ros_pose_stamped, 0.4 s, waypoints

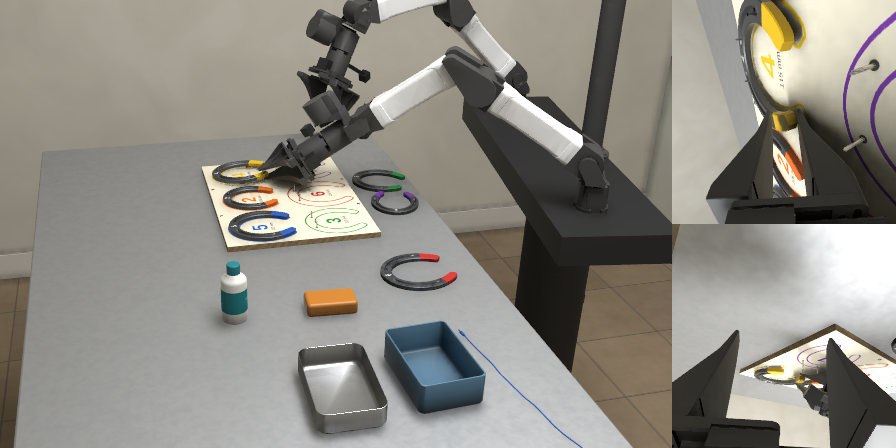R 570 -116 80, 38 34 -86, -68 73 -2, 75. L 727 114 30, 85 13 -51, -50 -8 -86, 22. Camera 748 1897 778, -9 -89 -44, -100 9 2
right_pose: {position: {x: 0.5696, y: -0.1158, z: 0.0799}, orientation: {x: -0.355, y: 0.897, z: 0.089, w: 0.247}}
right_gripper: {position: 0.0749}
left_pose: {position: {x: 0.7266, y: 0.1143, z: 0.0301}, orientation: {x: -0.659, y: 0.566, z: -0.322, w: 0.376}}
left_gripper: {position: 0.0219}

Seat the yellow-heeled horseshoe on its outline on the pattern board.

right_pose: {position: {x: 0.5695, y: -0.1157, z: 0.0800}, orientation: {x: -0.355, y: 0.897, z: 0.089, w: 0.247}}
left_pose: {position: {x: 0.7256, y: 0.1134, z: 0.0303}, orientation: {x: -0.680, y: 0.585, z: -0.286, w: 0.337}}
